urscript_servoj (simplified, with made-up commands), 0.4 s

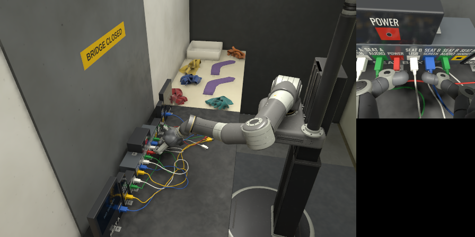R joints -78 87 -65 119 138 43 6, 671 152 62, 74 -4 -68, -3 -100 3, 23, tips 0 -25 158, 30 126 156, 0 21 161, -30 126 156. Torso joints 869. Camera 225 1206 1047, 24 -78 -58, -96 -27 -3
servoj([-1.3699, 1.5152, -1.1381, 2.0731, 2.4042, 0.7532, 0.0978])
rq_move(216)
set_thumb([0.000, -0.025, 0.158])
set_index([0.030, 0.126, 0.156])
set_middle([0.000, 0.021, 0.161])
set_ring([-0.030, 0.126, 0.156])
set_torso([0.869])

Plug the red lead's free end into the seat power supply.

servoj([-1.2792, 1.2650, -1.1420, 2.1383, 2.0164, 0.7942, 0.4317])
rq_move(215)
set_thumb([0.000, -0.024, 0.158])
set_index([0.030, 0.125, 0.156])
set_middle([0.000, 0.022, 0.161])
set_ring([-0.030, 0.125, 0.156])
